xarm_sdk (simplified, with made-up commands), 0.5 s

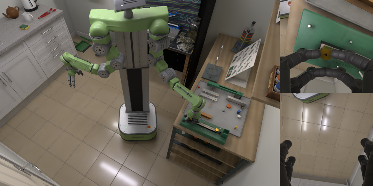R 22 -514 143, 0 0 -100, 95 -31 0, 126, tips 18 -74 147, 18 74 147, -18 74 147, -18 -74 147. L 436 439 73, 0 0 -100, 19 98 0, 14, tips 19 13 131, 18 -17 130, -18 -5 130, -18 5 130. Base. Camera 1136 76 1341, -62 -2 -79, 2 100 -4
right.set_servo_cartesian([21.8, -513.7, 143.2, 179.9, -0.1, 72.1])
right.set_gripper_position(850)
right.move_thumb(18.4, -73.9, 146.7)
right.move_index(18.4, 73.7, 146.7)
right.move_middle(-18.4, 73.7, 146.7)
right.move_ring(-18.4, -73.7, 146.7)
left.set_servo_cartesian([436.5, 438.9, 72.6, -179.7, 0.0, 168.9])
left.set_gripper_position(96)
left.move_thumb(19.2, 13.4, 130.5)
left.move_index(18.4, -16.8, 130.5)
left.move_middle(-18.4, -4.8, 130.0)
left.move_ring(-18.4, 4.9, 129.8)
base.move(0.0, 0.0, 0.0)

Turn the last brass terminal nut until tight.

right.set_servo_cartesian([21.6, -513.9, 143.1, 179.9, -0.1, 72.1])
right.move_ring(-18.4, -73.6, 146.7)
left.set_servo_cartesian([434.5, 434.9, 72.2, -180.1, 0.2, 157.0])
left.set_gripper_position(1)
left.move_thumb(18.1, -13.7, 107.0)
left.move_index(18.4, 22.3, 93.2)
left.move_middle(-18.4, 31.2, 89.6)
left.move_ring(-18.4, -30.9, 90.3)
base.move(0.1, -0.1, 0.0)
